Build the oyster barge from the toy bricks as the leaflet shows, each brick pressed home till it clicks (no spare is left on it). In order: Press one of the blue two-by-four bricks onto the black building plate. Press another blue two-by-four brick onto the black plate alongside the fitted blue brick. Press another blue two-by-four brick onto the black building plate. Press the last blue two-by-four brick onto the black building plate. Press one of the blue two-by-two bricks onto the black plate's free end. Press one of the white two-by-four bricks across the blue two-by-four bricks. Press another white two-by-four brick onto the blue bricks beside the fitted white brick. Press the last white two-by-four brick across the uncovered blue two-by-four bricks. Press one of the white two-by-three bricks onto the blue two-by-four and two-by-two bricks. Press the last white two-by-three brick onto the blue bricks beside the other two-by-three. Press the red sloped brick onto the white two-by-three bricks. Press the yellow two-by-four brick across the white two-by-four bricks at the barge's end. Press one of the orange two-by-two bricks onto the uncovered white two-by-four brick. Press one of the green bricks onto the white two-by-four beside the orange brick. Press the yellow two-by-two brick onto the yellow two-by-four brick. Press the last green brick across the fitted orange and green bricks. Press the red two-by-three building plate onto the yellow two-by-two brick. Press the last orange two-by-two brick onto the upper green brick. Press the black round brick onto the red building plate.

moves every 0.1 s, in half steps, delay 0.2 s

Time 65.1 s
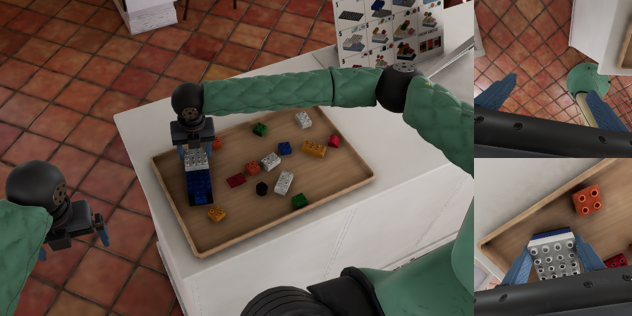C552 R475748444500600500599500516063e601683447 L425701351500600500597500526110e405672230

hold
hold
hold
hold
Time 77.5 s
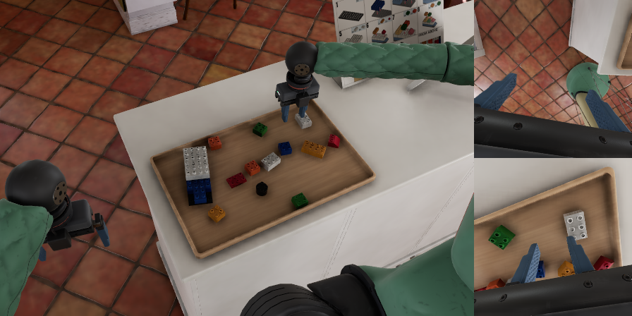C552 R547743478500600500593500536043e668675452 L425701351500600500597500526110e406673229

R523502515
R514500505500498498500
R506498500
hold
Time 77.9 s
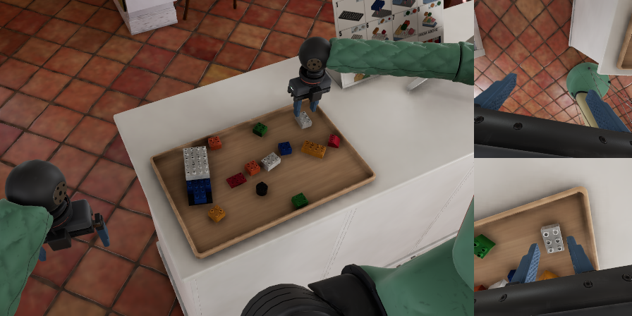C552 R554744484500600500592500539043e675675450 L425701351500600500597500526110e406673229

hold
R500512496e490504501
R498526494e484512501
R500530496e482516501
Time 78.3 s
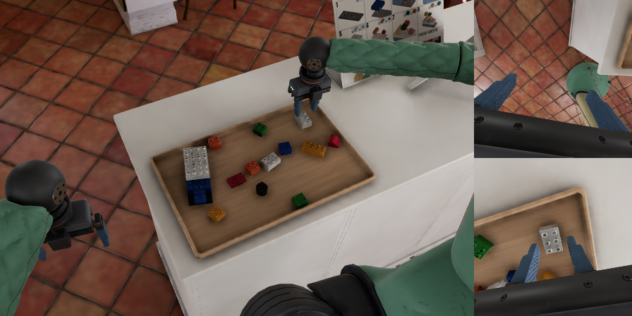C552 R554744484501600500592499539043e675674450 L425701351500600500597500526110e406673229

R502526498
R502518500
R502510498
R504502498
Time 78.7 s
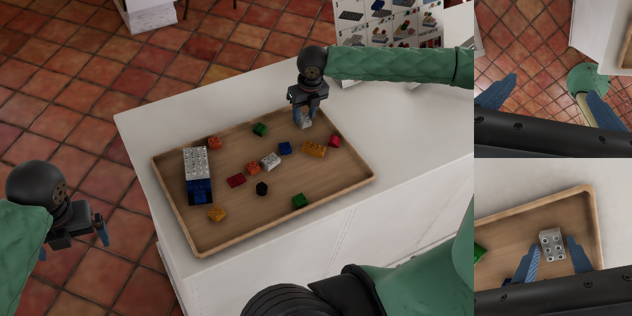C552 R553751483501600500592499539043e674676450 L425701351500600500597500526110e406673229

hold
R502498498500500502477
R502498498
R502498498500500500500
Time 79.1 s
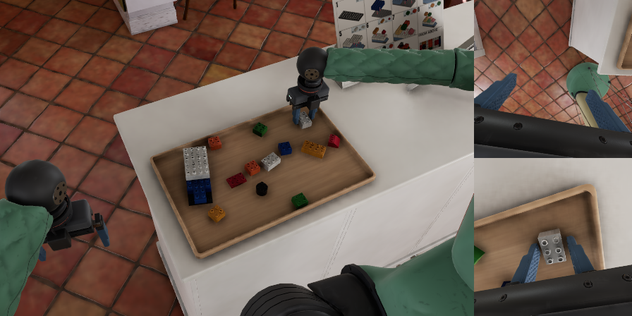C552 R554752483501600500592499539043e674677450 L425701351500600500597500526110e406673229

hold
hold
hold
R504482498
R502466498
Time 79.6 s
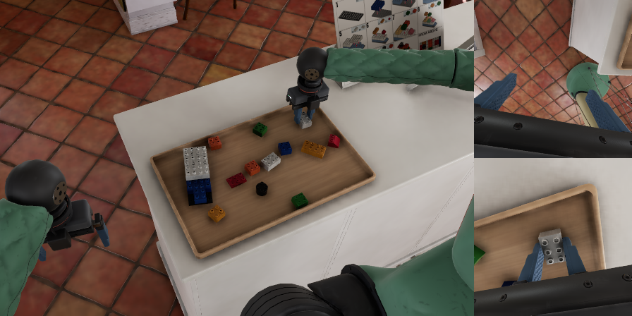C552 R553752483500600500592500539030e674678450 L425701351500600500597500526110e406673229

R496442494
R487428485500502500500
R466436468500504500500e467474514
R447458449500506500500
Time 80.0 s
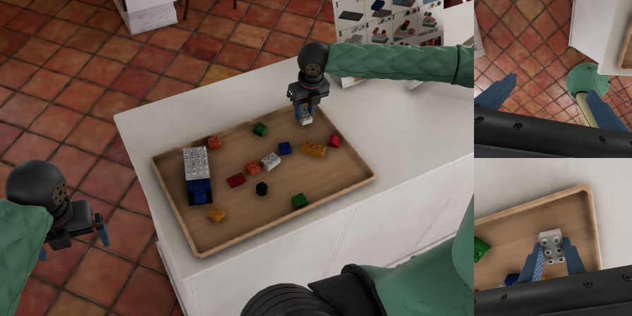C552 R553746483500600500592500539030e675675450 L425701351500600500597500526110e406673229

R431478436500506500500
R422492428500506500500
R420498426500506500500
R422498424500506500500e417510509
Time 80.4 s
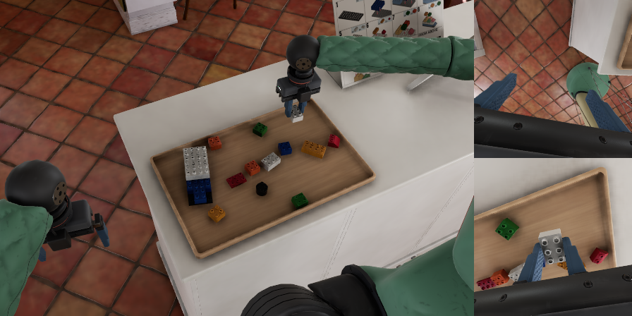C552 R544736475500600500593500536030e667672453 L425701351500600500597500526110e406673229

R424496424500506502500
R422496426500508502500
R424498428498508500500
R422496428500506500500e406510499
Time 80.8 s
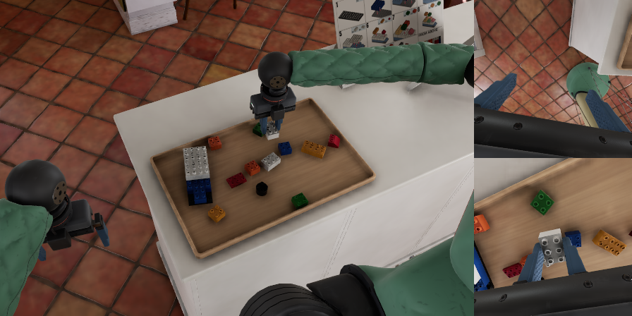C552 R525736457500600500595499531030e651674455 L425702351500600500597500526110e406673229

R424496428500506502500
R424496428500506502500
R426498430500506500500
R430496432500506500500e409512485
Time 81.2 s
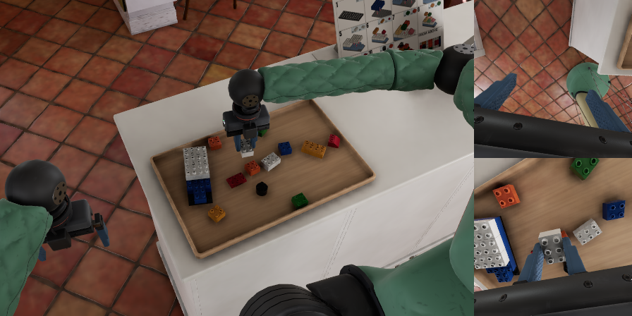C552 R507736441500600500597500526030e633677454 L425702351500600500597500526110e406673229

R437498438500508502500e421506486
R447496447500508502500e429508484
R460496460500506500500
R470496468500506500500
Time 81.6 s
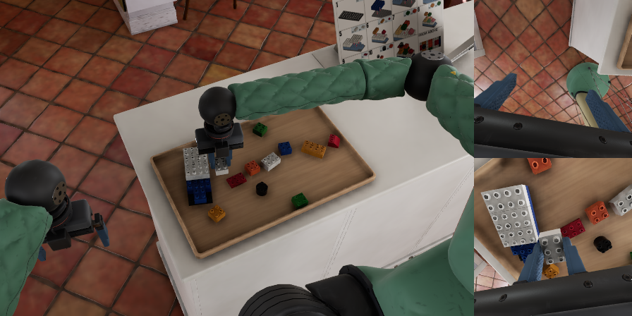C552 R493736428501600500598499522030e616679452 L425701351500600500597500526110e406673229

R481498479
R489498487500504502500
R496500494
R502502498
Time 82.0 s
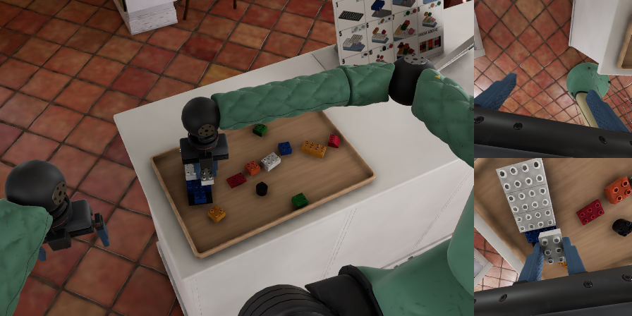C552 R484736420501600500599500517030e607680449 L425701351500600500597500526110e406672229

hold
hold
hold
R500512498
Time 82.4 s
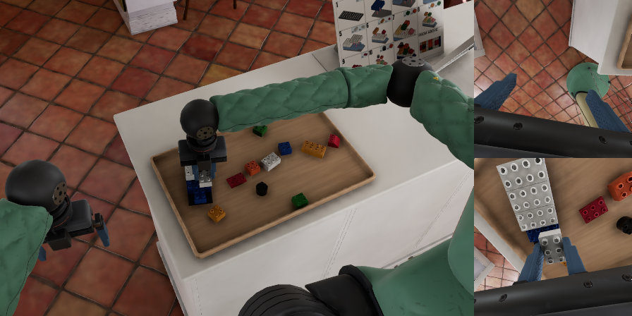C552 R483737420500600500599500515030e607681449 L425701351500600500597500526110e406672229

R500524498
R502530500
R502528502
R502522502
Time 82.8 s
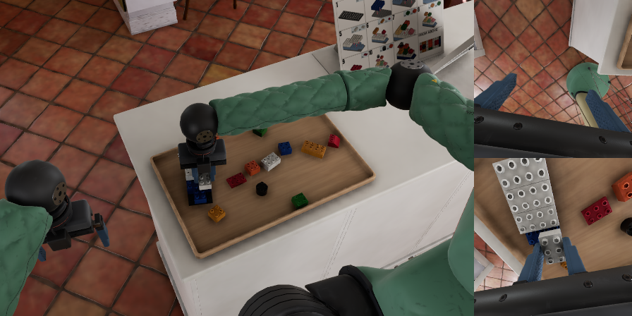C552 R483741420500600500599500515030e606683448 L425701351500600500597500526110e406672229

R502510500
R504508498
R504514496e488504495
R504522498
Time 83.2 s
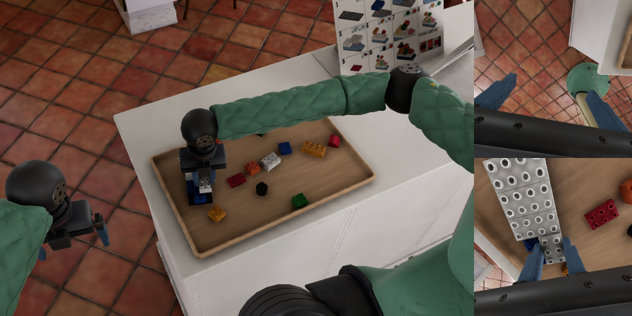C552 R482745420500600500599500515030e606685448 L425701351500600500597500526110e406672229

R504524498500500498500
R504524498
hold
hold
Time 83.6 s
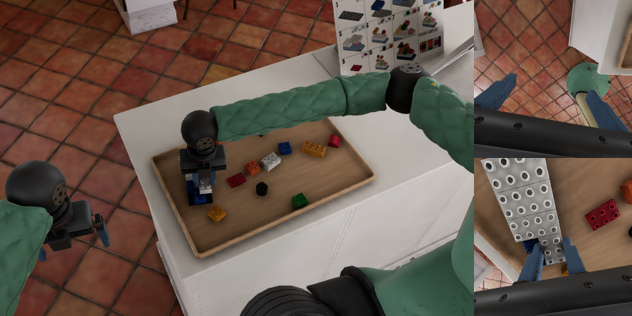C552 R483746420500600501599500515031e606685448 L425701351500600500597500526110e406672229

hold
R504508498
R504498498500500500510
R504496498500500500506
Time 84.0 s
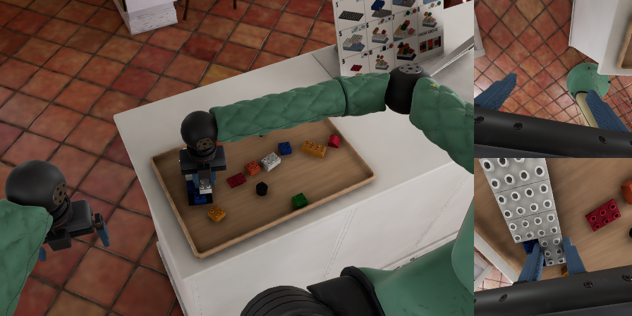C552 R483747420500600500599500515030e606685447 L425702351500600500597500526110e405672230

hold
hold
R502492496
R502482496
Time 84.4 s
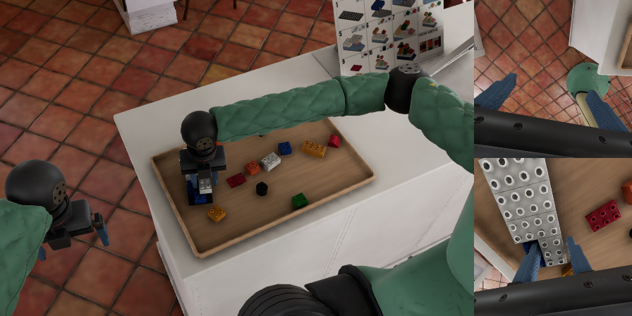C552 R483747420500600500599500515040e606685448 L425702351500600500597500526110e405672229

R502472498
R508464502500498500500
R518464507500494500500
R539476518500486500500
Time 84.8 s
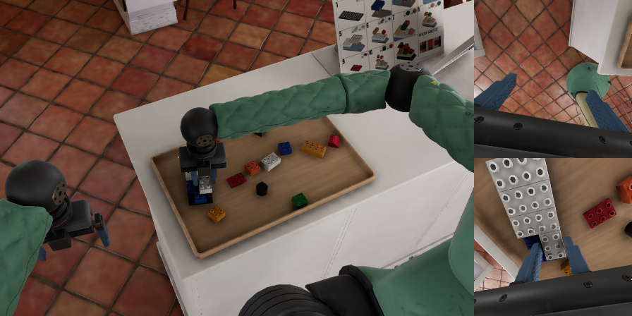C552 R483743420500600500599500516036e606684448 L425701351500600500597500526110e406672229

R561490527500480500517e547488515
R578498536500476500500e567486518
R590500543500472500500e581488516
R596506547500472500500e587492513
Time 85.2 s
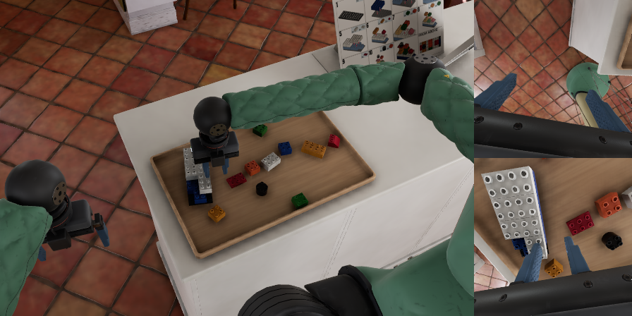C552 R492739425500600501596500527036e614681451 L425701351500600500597500526110e405672229

R594508545500474500500e588492509
R588510541500474500500
R584510541500472500500
R570512534500474498500
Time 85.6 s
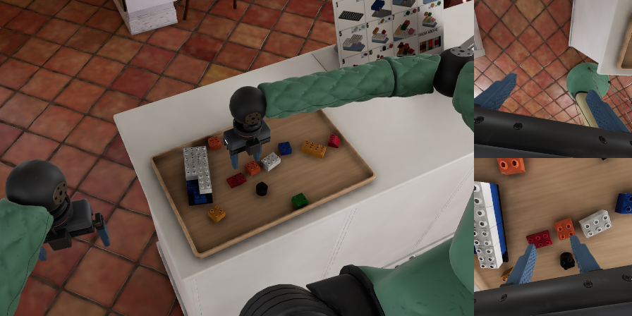C552 R512741435500600501589500546053e635678454 L425701351500600500597500526110e406673229

R555510525500476498500
R537508516500480500500
R523504511500486500500
R512500503500492500500
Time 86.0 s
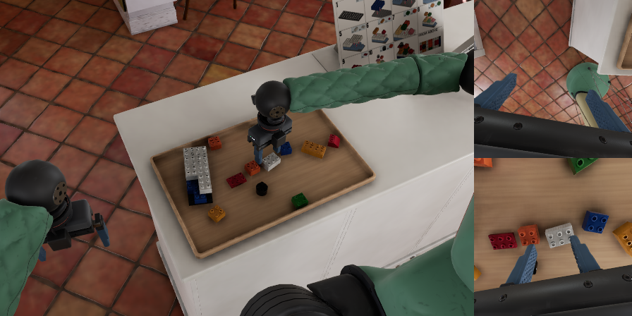C552 R526743442500600500578500562053e650677454 L425701351500600500596500526110e406673229

R506498500
hold
hold
R502506498
R502514500
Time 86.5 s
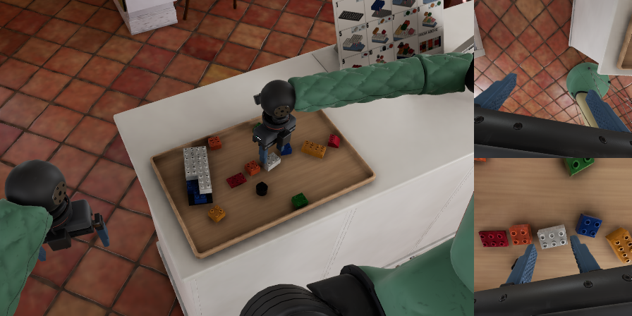C552 R528744443500600500575500566053e653677454 L425701351500600500597500526110e406673229

R502518500e488506499
R502516498
R502510498
R504506498
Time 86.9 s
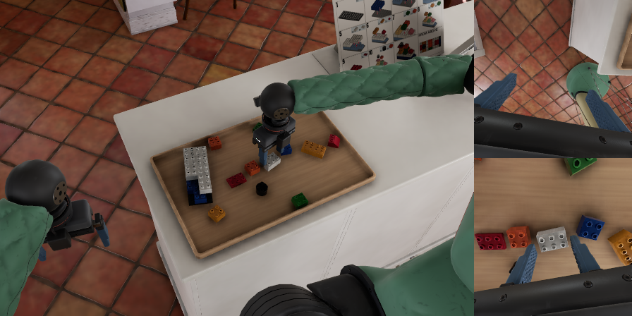C552 R528746443500600500575500566053e653677454 L425701351500600500597500526110e406673229

hold
R502498498
R502498498500500500477
hold
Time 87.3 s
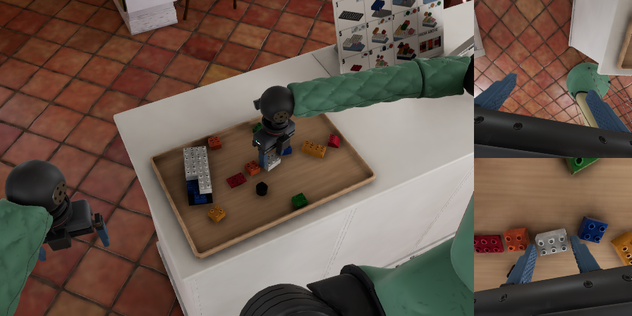C552 R528749443500600500575500566053e653678453 L425701351500600500597500526110e406672229

hold
hold
hold
R502496498
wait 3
R502484498
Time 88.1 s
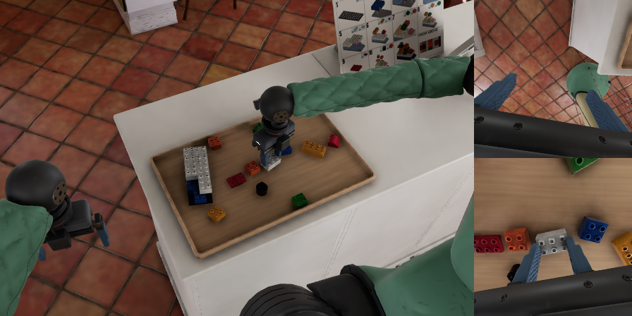C552 R527749443500600500575500566040e653678453 L425701351500600500597500526110e406672229

R502468498
R500446498500498500500
R494430496500496500500
R477436487500486500500
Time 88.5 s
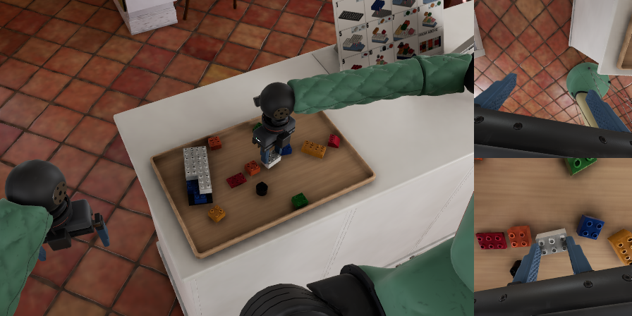C552 R527745443500600500575500566040e653677454 L425701351500600500597500526110e406672229

R457454476500474500500e443476509
R436476466500468500500e421482508
R422488462500466500500
R416498457500464500500
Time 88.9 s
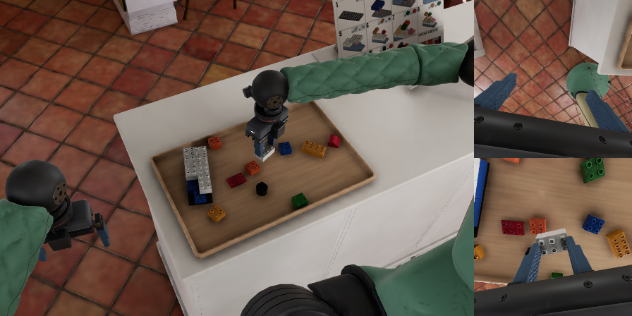C552 R520733440500600500565500576040e648671455 L425701351500600500596500526110e406673229

R418498457500464502500
R418496457500464502500
R422496460502466502500e401498487
R422496458502464502500e403494485
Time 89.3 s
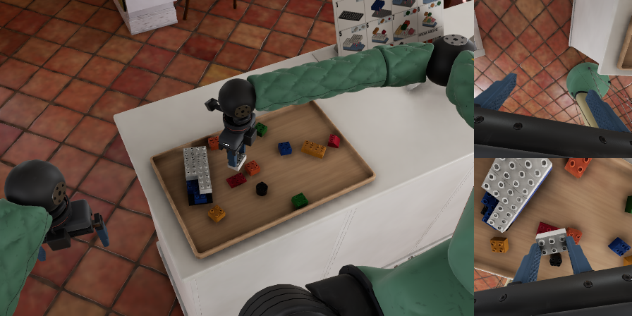C552 R502733431500600500542500591040e628670455 L425702351500600500597500526110e406673229

R426496462500464500500
R434496466500464500500
R445496473500466502500
R461498478500466502500
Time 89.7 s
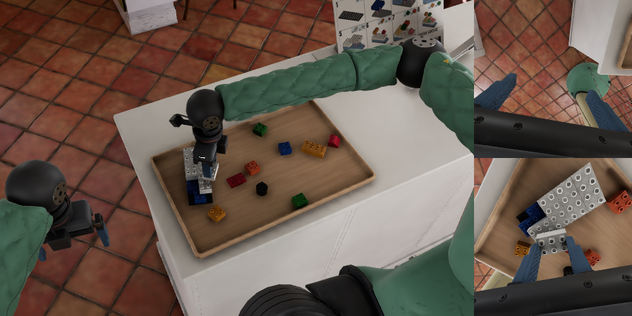C552 R485733423501600500516500599040e610669452 L425701351500600500597500526110e406673229

R469498482500466502500
R481496489502474502500
R488496491502482500500
R496500496500490500500
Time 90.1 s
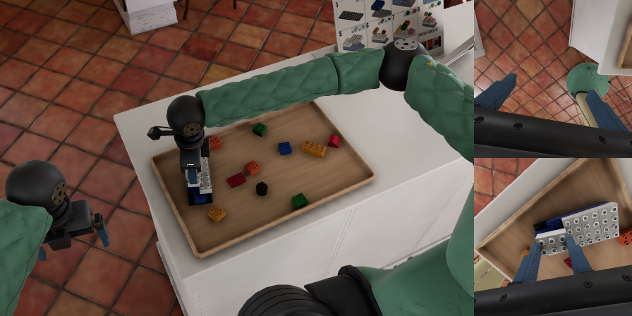C552 R476733418500600500491500600040e599669450 L425701351500600500597500526110e405672229

R502504498
R504502498
hold
hold
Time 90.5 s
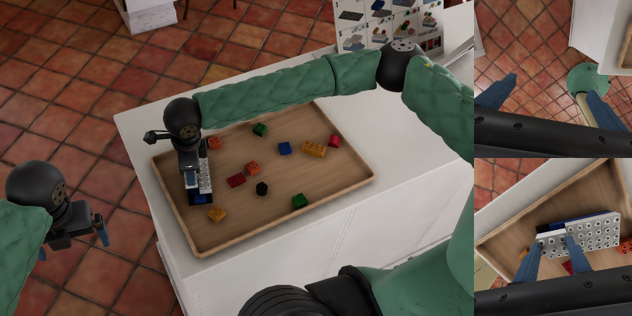C552 R474734418500600500485500599040e597669449 L425701351500600500597500526110e406672229

R502510498e488502495
R502524498
R504528500
R506526502
R506520502
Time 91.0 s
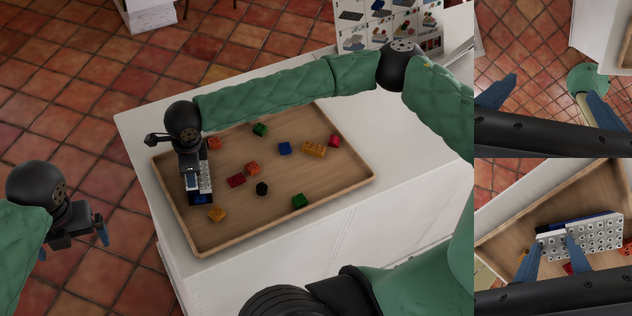C552 R474737418500600500485500599040e597669449 L425701351500600500597500526110e406672229

R504512500
R502504498
R502500498
hold
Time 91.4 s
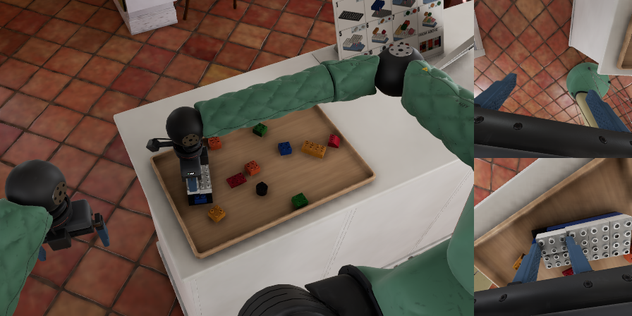C552 R475742418500600500485500599040e598672448 L425701351500600500597500526110e405672229

hold
R502500498500500500510
R502500498500500500506
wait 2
R504494498
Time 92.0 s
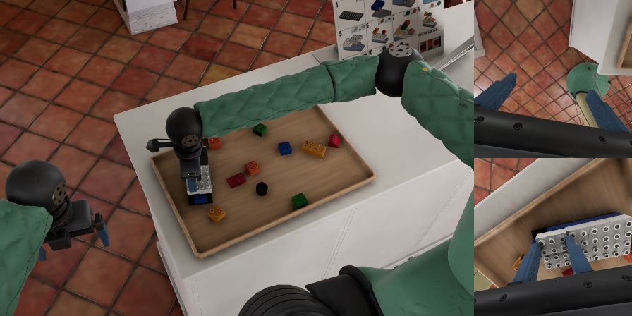C552 R475742418500600500485500599040e597672448 L425701351500600500597500526110e406672229

R504486498
R502482498
hold
hold
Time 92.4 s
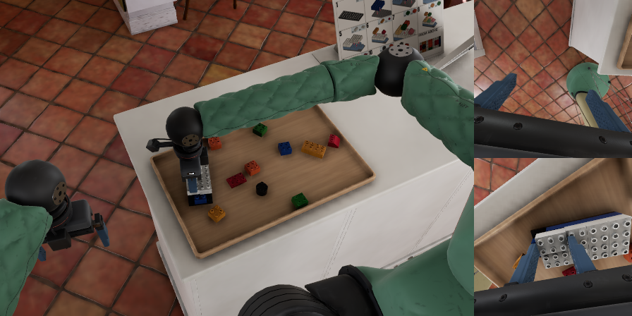C552 R475741418500600500485500599046e598672448 L425702351500600500597500526110e406672229

R502496498500500500483
hold
hold
hold
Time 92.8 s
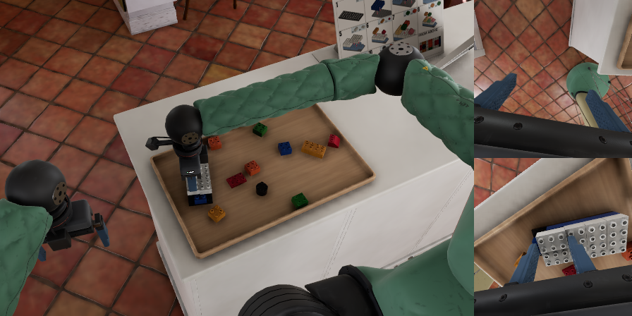C552 R475740418500600500485500599046e597671449 L425701351500600500597500526110e406672229

hold
R502502498
R502508498
R504510498
R504512498
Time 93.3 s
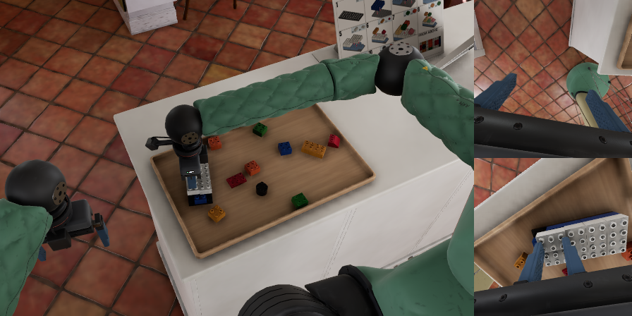C552 R475740418500600500485500599029e597671448 L425701351500600500597500526110e406672229

R504518498
R504522498
R504520498
hold
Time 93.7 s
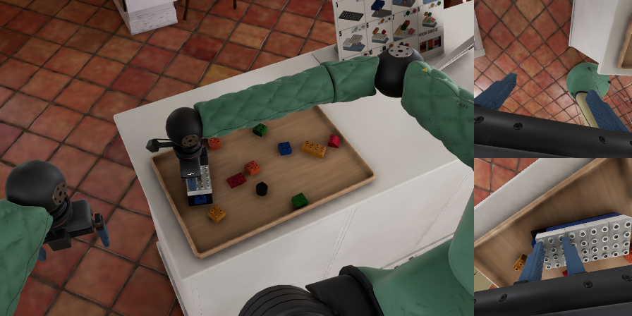C552 R475742418500600500485500599029e597673448 L425701351500600500597500526110e405672229

hold
R504504498
R506492500
R518482505500502500500
